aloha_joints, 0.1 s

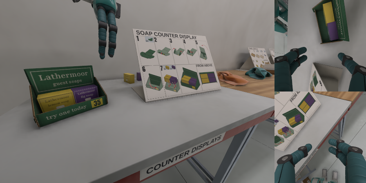R joints 87 83 -58 136 -114 61 -7, 480 -148 133, 55 33 -77, 11 -94 -33, 42, tips 0 -30 146, 12 29 147, -12 29 147. L joints 133 90 -102 117 -61 90 107, 382 286 170, -17 0 -99, 52 85 -9, 79, tips 0 54 145, 12 -42 146, -12 -42 147. Torso joints 431. Base. Head 32 21. Camera 182 49 156, 80 49 -35, 52 -85 0
[2.319, 1.576, -1.779, 2.047, -1.064, 1.576, 1.875, 0.63, 0.000, 0.054, 0.145, 0.012, -0.042, 0.146, -0.012, -0.042, 0.147, 1.517, 1.442, -1.016, 2.380, -1.991, 1.071, -0.122, 0.33, 0.000, -0.030, 0.146, 0.012, 0.029, 0.147, -0.012, 0.029, 0.147, 0.431, 0.000, 0.000, 0.000, 0.551, 0.359]

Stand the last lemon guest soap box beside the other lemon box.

[2.293, 1.511, -1.791, 1.794, -1.032, 1.637, 1.460, 0.53, 0.000, 0.044, 0.145, 0.012, -0.037, 0.146, -0.012, -0.036, 0.147, 1.515, 1.441, -1.017, 2.379, -1.993, 1.070, -0.122, 0.33, 0.000, -0.030, 0.146, 0.012, 0.029, 0.147, -0.012, 0.029, 0.146, 0.432, 0.000, 0.000, 0.000, 0.550, 0.359]
